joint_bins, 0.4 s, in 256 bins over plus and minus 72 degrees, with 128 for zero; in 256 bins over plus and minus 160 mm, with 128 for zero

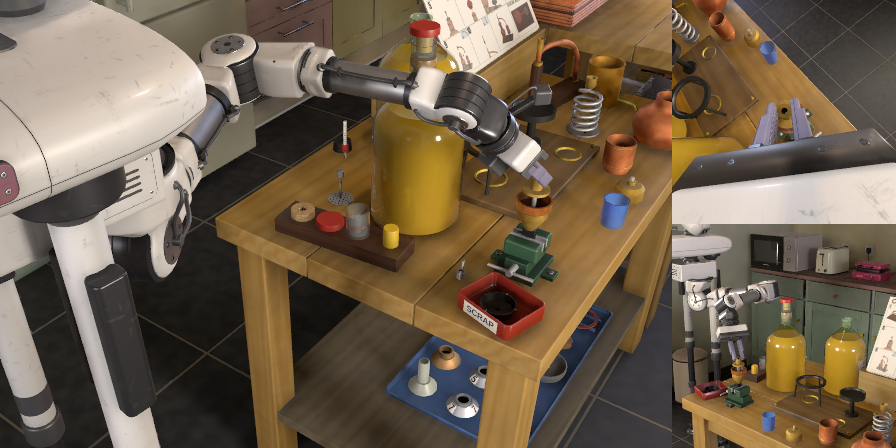R joints -35 101 86 108 -64 -66 118, 832 -216 184, 66 -23 -72, -34 -94 0, 19. Torso joints 483. Base. Camera -134 -722 802, 59 58 -56, 70 -72 -1

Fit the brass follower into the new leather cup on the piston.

128 127 129 128 130 129 127 38 128 128 128 128
